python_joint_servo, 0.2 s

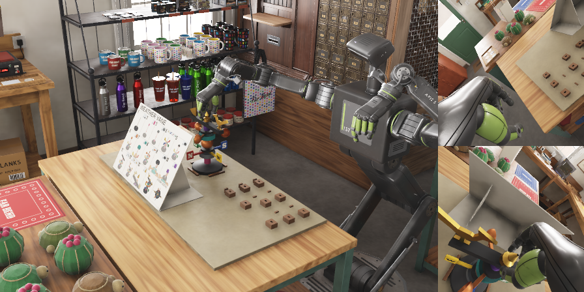R joints 105 68 -83 93 77 -78 31, 537 -399 245, 3 -1 -100, 99 -10 3, 15, tips 16 27 125, 15 70 125, 7 44 70, -10 41 62, -21 40 56. L joints 122 66 -70 119 100 -100 47, 363 250 355, 0 -1 -100, -99 17 0, 21, tips 15 -22 124, 15 -72 126, 6 -43 74, -10 -40 66, -21 -39 59. Torso joints 354. Base. Camera 1553 1208 1008, -50 -75 -42, -83 56 0
right.servo_j([1.835, 1.185, -1.442, 1.625, 1.336, -1.360, 0.541])
right.gripper.move(0.015)
right.move_thumb(0.016, 0.027, 0.125)
right.move_index(0.015, 0.070, 0.125)
right.move_middle(0.007, 0.044, 0.070)
right.move_ring(-0.010, 0.041, 0.062)
right.move_little(-0.021, 0.040, 0.056)
left.servo_j([2.136, 1.145, -1.216, 2.068, 1.751, -1.747, 0.821])
left.gripper.move(0.021)
left.move_thumb(0.015, -0.022, 0.124)
left.move_index(0.015, -0.072, 0.126)
left.move_middle(0.006, -0.043, 0.074)
left.move_ring(-0.010, -0.040, 0.066)
left.move_little(-0.021, -0.039, 0.059)
torso.move(0.354)
base.move(0.000, 0.000, 0.000)

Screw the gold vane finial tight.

right.servo_j([1.835, 1.185, -1.442, 1.624, 1.335, -1.360, 0.541])
right.move_thumb(0.006, 0.028, 0.124)
right.move_index(0.025, 0.069, 0.124)
right.move_middle(0.007, 0.044, 0.069)
